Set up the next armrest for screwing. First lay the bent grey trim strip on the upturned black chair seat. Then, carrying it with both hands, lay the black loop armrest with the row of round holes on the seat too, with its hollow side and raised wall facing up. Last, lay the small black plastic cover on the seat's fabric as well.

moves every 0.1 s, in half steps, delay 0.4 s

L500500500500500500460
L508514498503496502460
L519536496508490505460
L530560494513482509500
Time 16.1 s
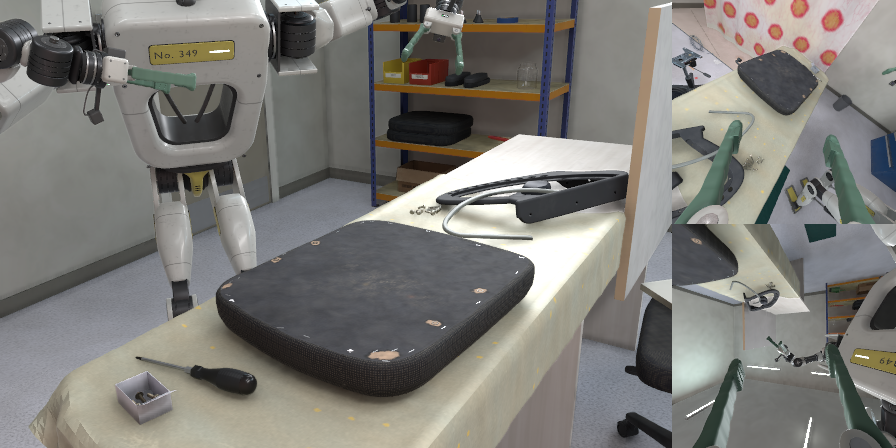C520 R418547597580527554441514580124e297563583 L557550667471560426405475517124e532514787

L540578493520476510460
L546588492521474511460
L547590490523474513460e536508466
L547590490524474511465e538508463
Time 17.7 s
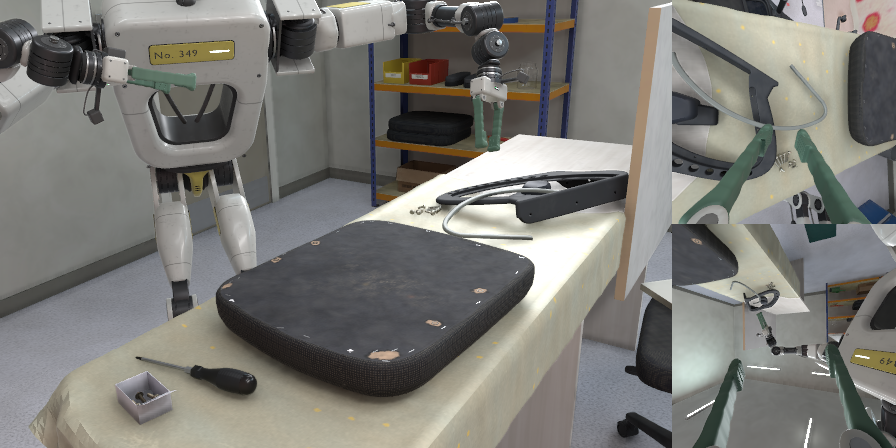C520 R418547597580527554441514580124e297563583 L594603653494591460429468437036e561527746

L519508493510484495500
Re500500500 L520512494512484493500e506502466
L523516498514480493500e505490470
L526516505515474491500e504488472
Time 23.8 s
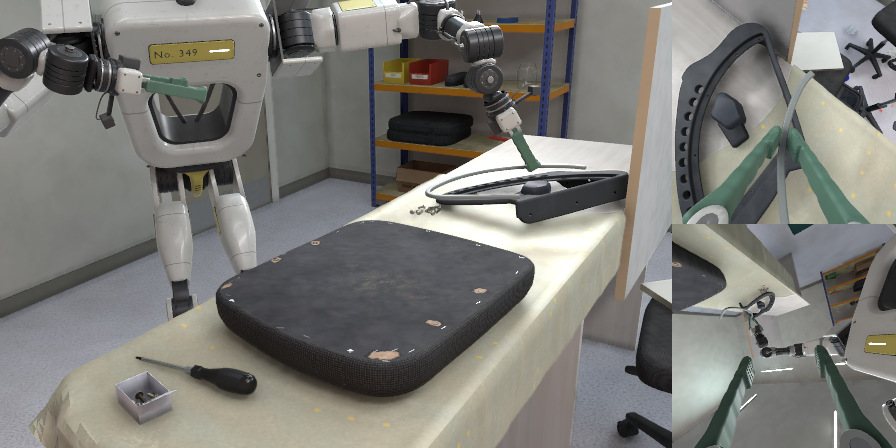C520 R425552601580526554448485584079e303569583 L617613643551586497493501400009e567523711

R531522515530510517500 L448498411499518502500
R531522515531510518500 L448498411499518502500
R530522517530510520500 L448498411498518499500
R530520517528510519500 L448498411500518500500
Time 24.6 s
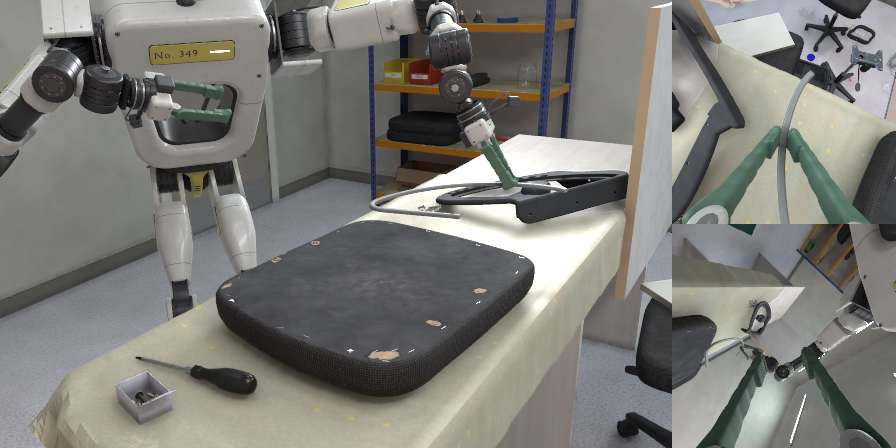C520 R438561608581524553472436572054e314580585 L593613604549586484467501406009e560518681

R528520516530510520500 L449498414500518500500
R530518517528508519500 L446496410500518500500
R530522517530508517500 L447502413500518500500
R529522514531510518500 L453512419498516499500
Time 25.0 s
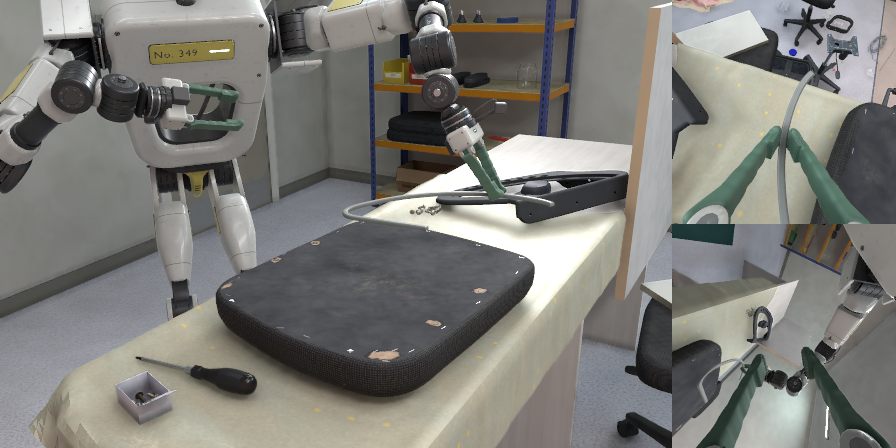C520 R445566612582522553486418556054e319585588 L581612584546586478454502411009e553517666

R528520516531510518500 L468536446497510501500
R530520517530510517500 L488554478
R531522518530508517500 L499552497e495524490
R531520518531508518500 L500538500500502500527
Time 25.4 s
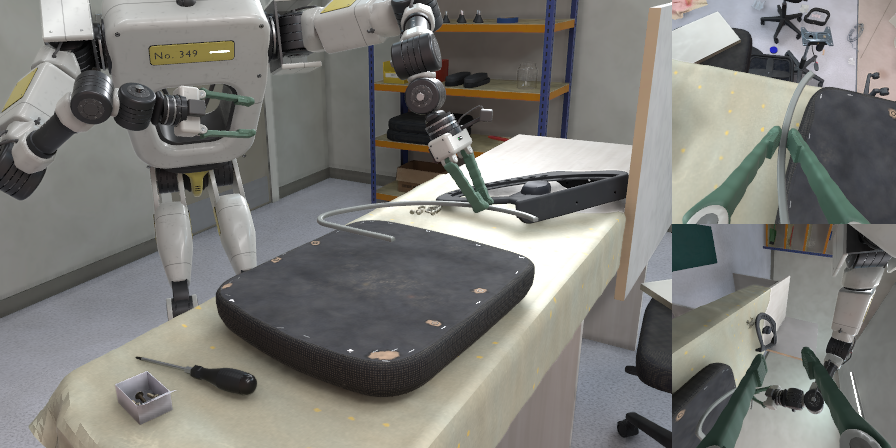C520 R451571615583521552502407535054e325590590 L570612565543586472443502418009e543519652

R530520517531508518500 L500518500
R528522516530508517500
R530522517530510517500
R530520517531510518500
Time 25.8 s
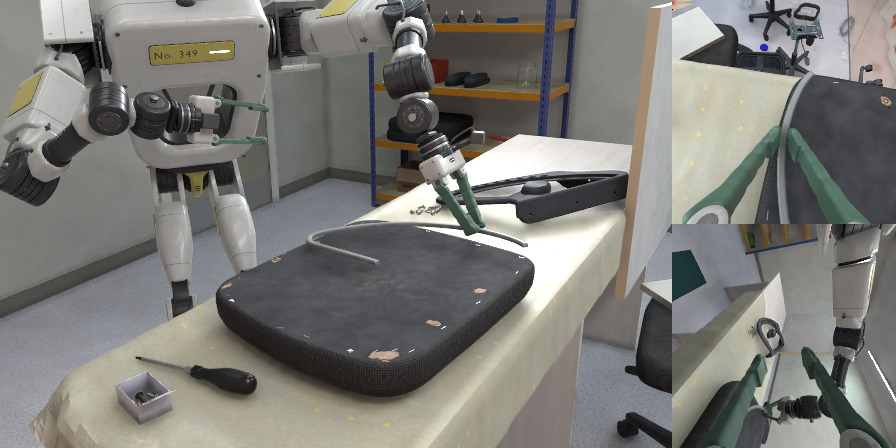C520 R458575619583520552516402512054e331595593 L567623560542586470440502420009e540525648

R528518516530508517500
R525518514526506515500
R520514510521506511500
R514510507513504509500
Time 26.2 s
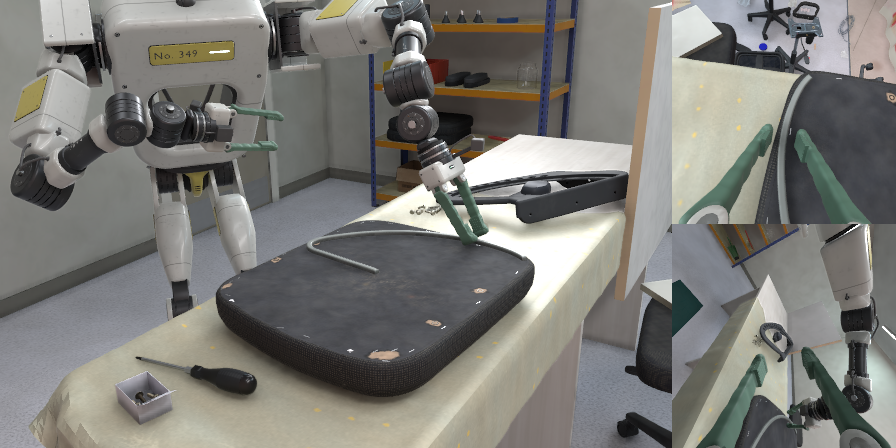C520 R465580623584519551529405487054e337599598 L567624560542586470440502420037e541525648

R507506504507502504500
R502502501
hold
hold
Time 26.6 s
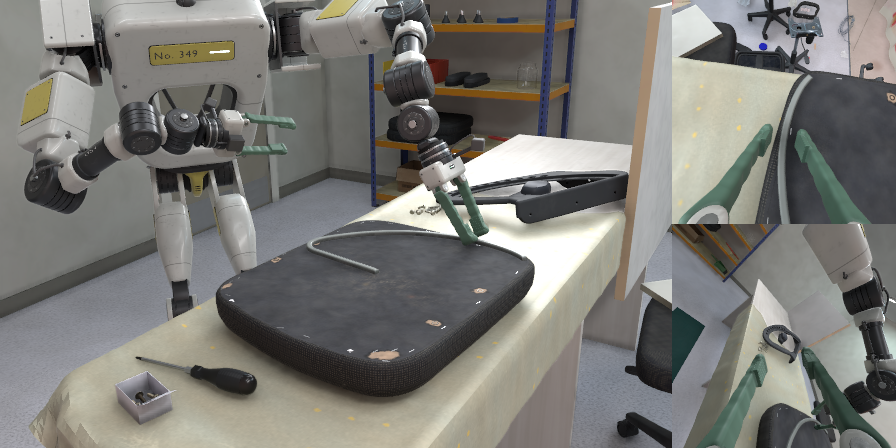C520 R470583625584518551538413468054e340602600 L567624560542586470440502420037e541525648

R505504503507502504500 L494474506
R514510507513504509500 L488448511500498500514
R521514511521504511500 L492428523498496499500
R525516514525506514500 L503426540498490499500
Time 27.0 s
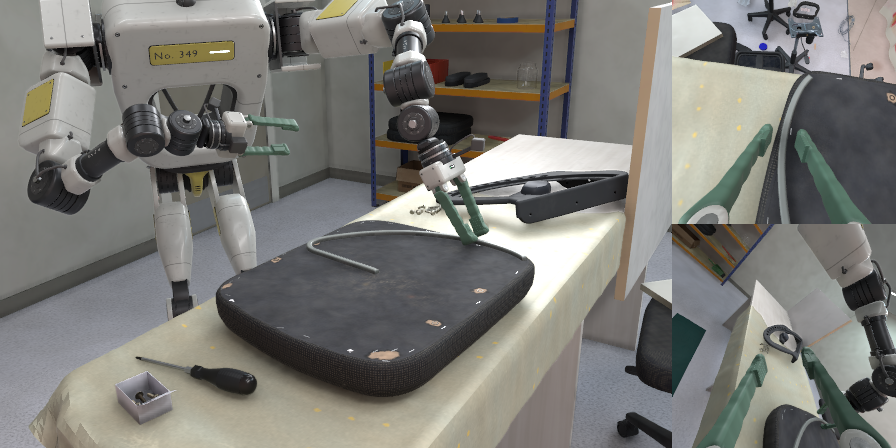C520 R470584626584518550538414467054e341602601 L567624560542586470440502420037e541525648

R527518513526506515500 L527450561497480501500
R527520513528508516500 L552484577497472501500
R527520513530508517500 L564508585496468499500e534500553
R528518511530506517500 L567514584496468499500e532504550
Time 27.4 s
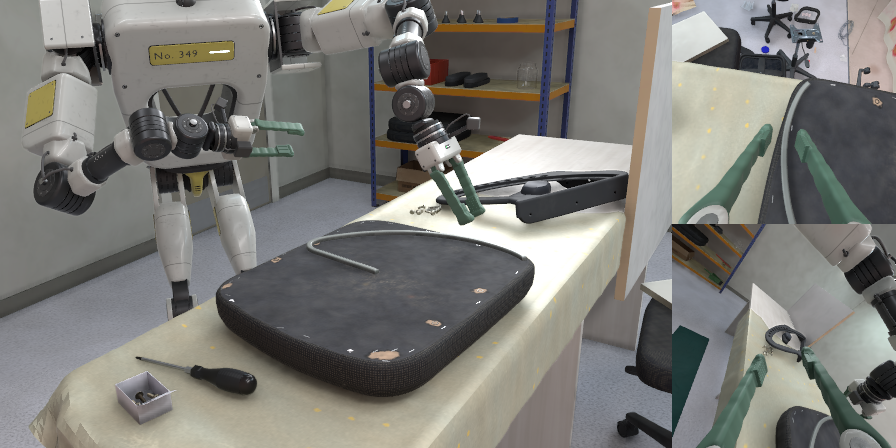C520 R474587628585518550544423453054e344604604 L565610565544585471443501418045e544517654

R527518513529506514500 L565516583496468499500e529506547
R529520514529508514500 L563516582494468501500
R529520514528508516500 L564518585496468499500
R527518513528506516500 L567516584496468499500
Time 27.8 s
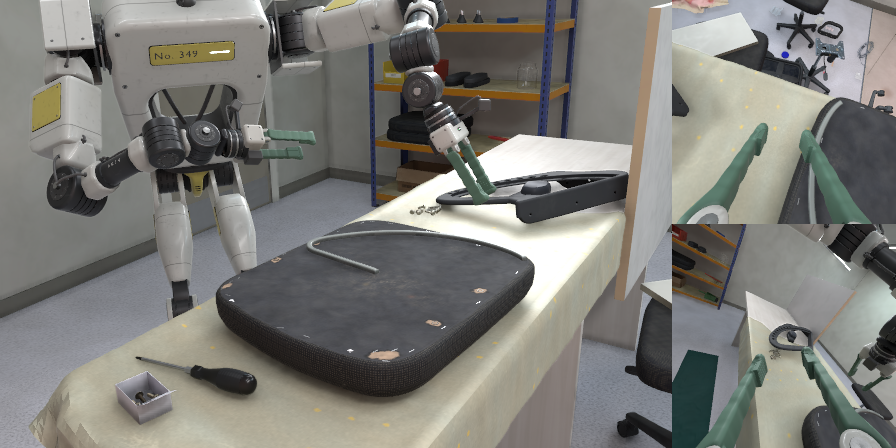C520 R481591630585517550550442435054e349607608 L578609583550584478463498407051e552516665

R527520513528506516500 L565518583496468499500
R527518513528506516500 L565516583494468498500
R527518513528506516500 L563516582494470498500
R527520513529508514500e513506513 L563516582496470499500e515508543
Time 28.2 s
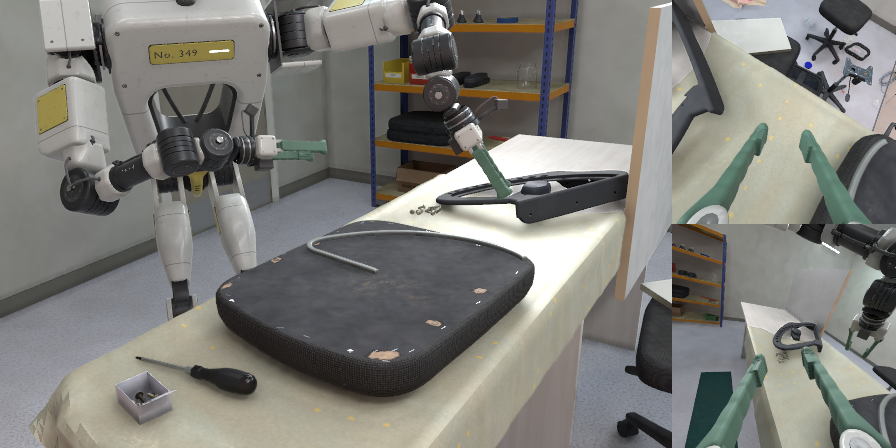C520 R487595633586516549551464422054e354609613 L593613601554583487486493401051e558519677

R527520513531508515500e522512531 L564516585496468499500e511506541
R526518512528506516500e530512539 L563514582494468498500
R526516515526506515500 L560514580496470499500
R524516511525506514500 L556514572496472499500
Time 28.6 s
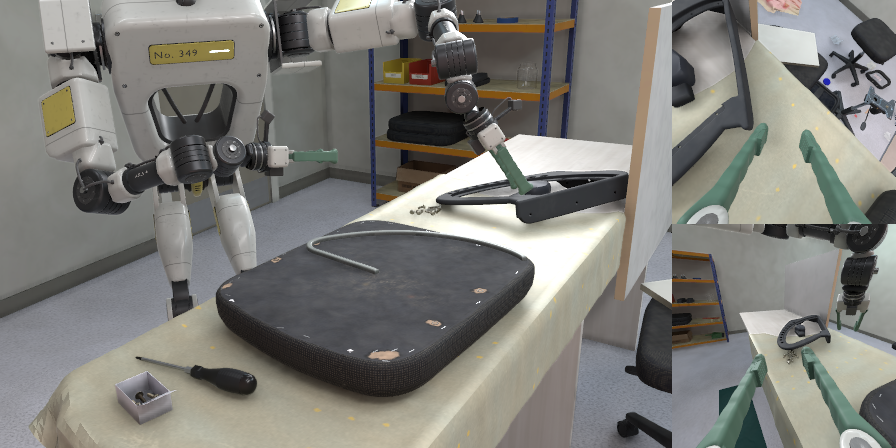C520 R493599637586515549550488414054e359611617 L607617619556583497510489401051e563522687

R517512506520504510500 L543510555496478499500
R511508505513502506500 L528508537498486499500
L514504519
R502500501 L504500505
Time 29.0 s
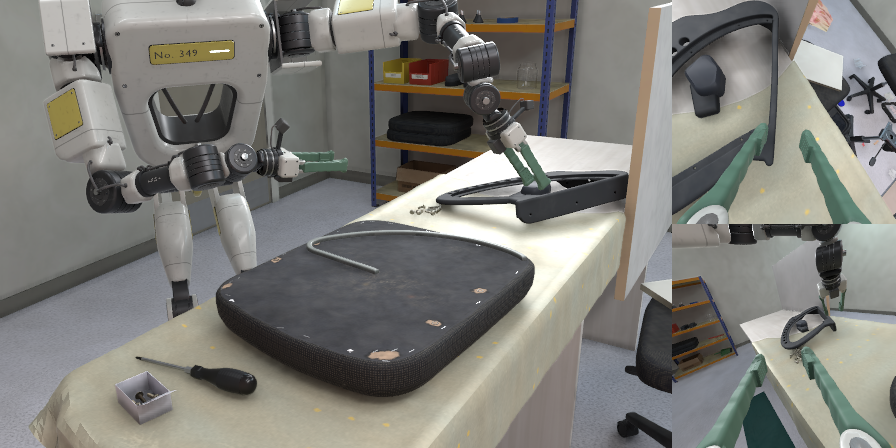C520 R499603639587514548546512412054e365613624 L621620637556583506533485407051e565525696

R500500500
L500500500
L502502501
L512518503
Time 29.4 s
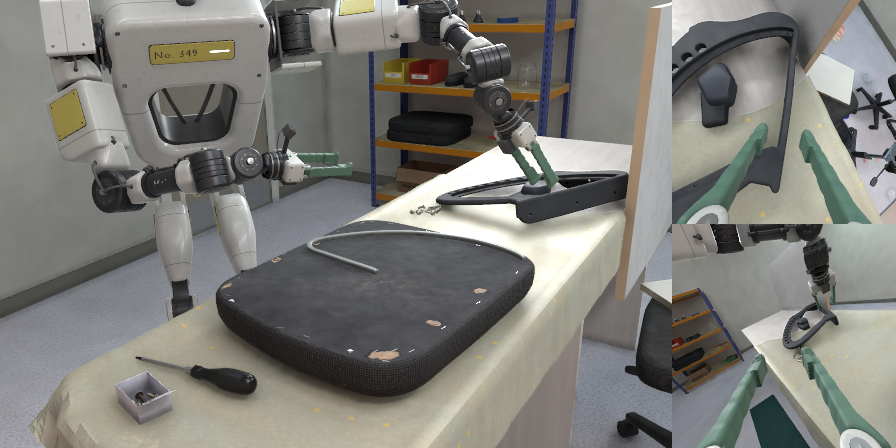C520 R500604640587514548545518413054e366613626 L625621642555583509538484409051e566526698

L524534504
L528542504
L529544502
L529544502
L528542504
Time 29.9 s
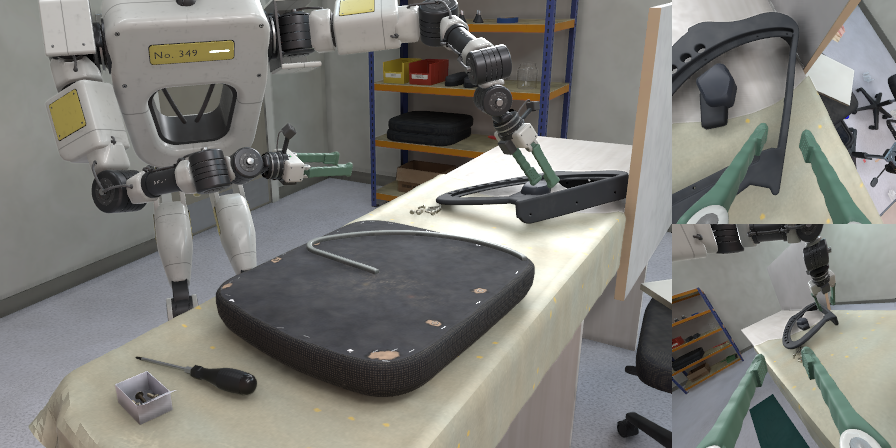C520 R500604640587514548545518413054e366613626 L626623642555583509538484409051e565528697

L523538505
L519528503
L511514502
hold
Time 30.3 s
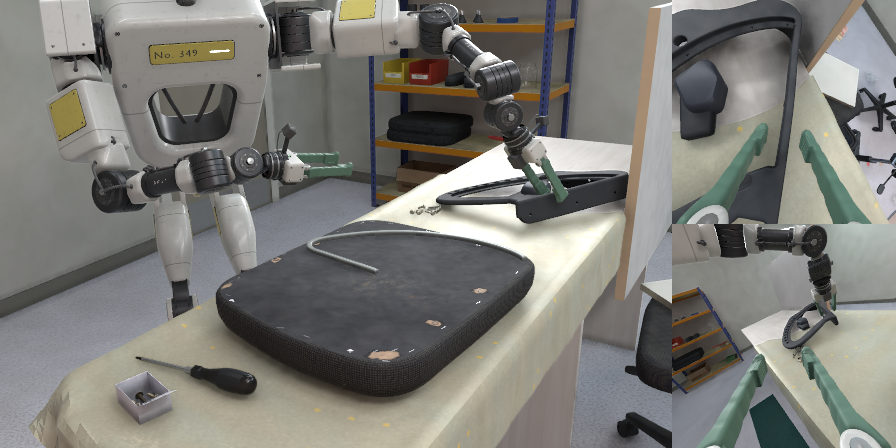C520 R500604640587514548545518413054e366613626 L633633643555583509539485409051e565533694

L500500500
L500500500500500500460
L500500500500500500460
L500500500500500500460
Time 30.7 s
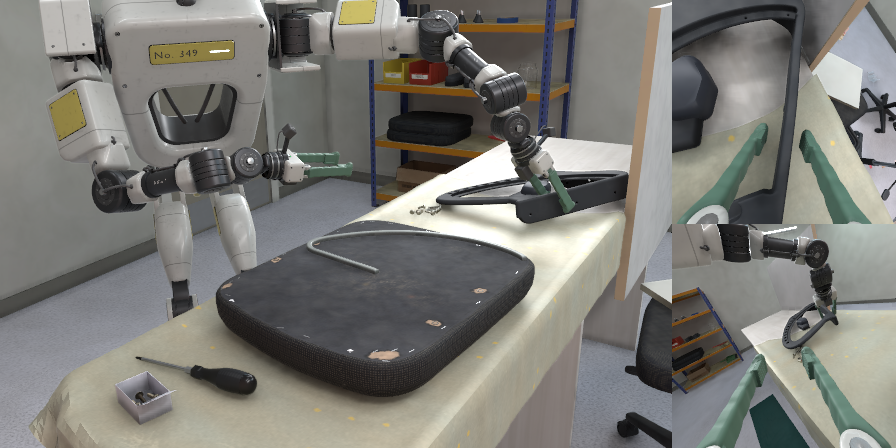C520 R500604640587514548545518413054e366613626 L636638644555583509538484409051e564535692

hold
L500500500500500500460
L500500500500500500471
hold
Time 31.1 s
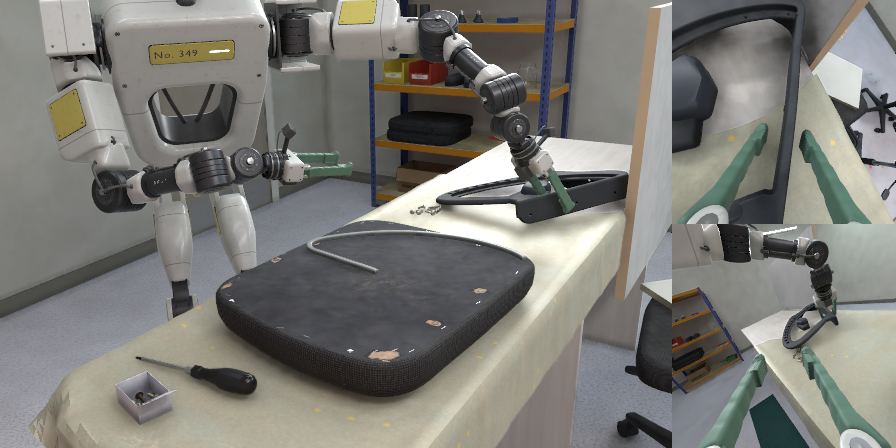C520 R500604640587514548545518413054e366613626 L636638644555583509538484409047e564535692

hold
L500500500500500500500
hold
hold
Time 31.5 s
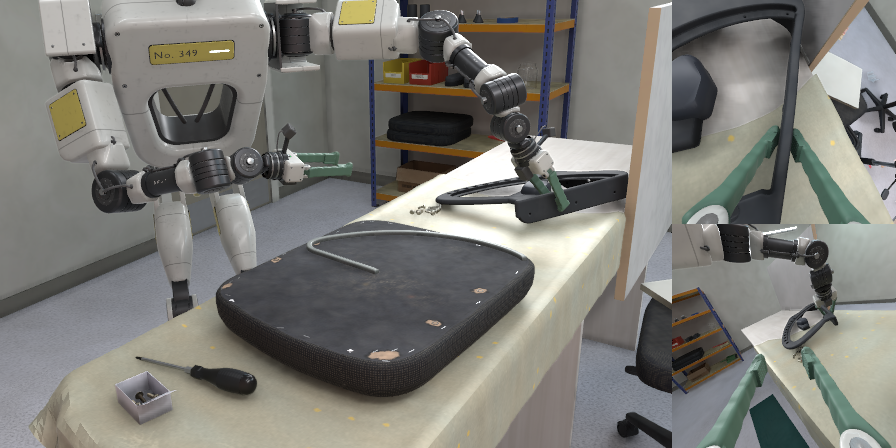C520 R500604640587514548545518413054e366613626 L636638644555583509538484409014e564535692

hold
Re495498490
Re485492471
Re480484458
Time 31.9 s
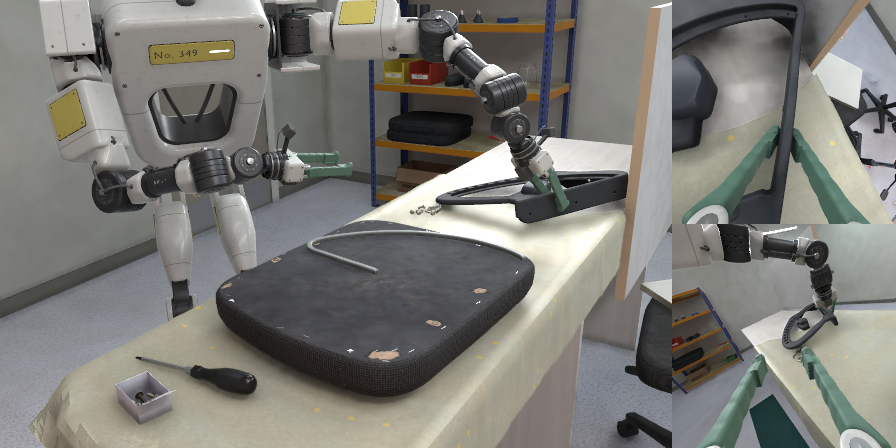C520 R500604640587514548545518413054e366613626 L636638644555583509539484409013e564535692

Re477480454
Re480478454
Re483478456
Re484474459
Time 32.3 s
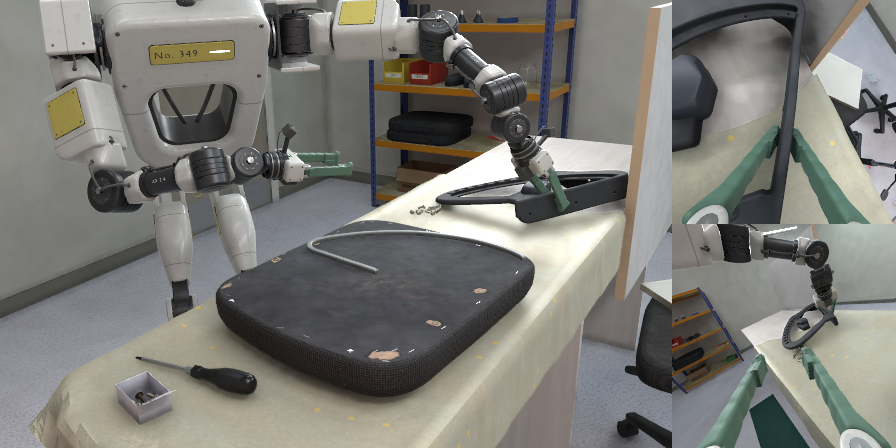C520 R500604640587514548545518413054e363611620 L636638644555583509539484409013e564535692

Re487472458
Re490470460 L499498502
R511504505505502503500e501476472 L498486503493502503500
R525506509513502506500e520488494 L499468504487502506500
